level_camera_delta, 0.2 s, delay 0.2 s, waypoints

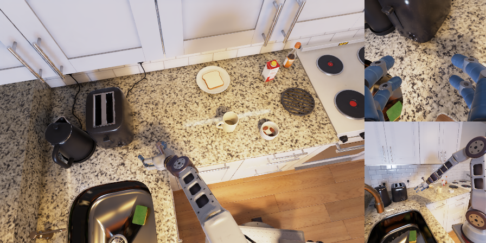R -173 954 305, -59 66 47, 73 18 66, 84, tips 18 -53 147, 18 47 147, -18 47 147, -18 -47 147. Base. Camera 1131, -4 90 43, 100 4 0

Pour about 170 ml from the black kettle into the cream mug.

R420490490515475520471t500514500i500485500m500485500r500515500 B500500500
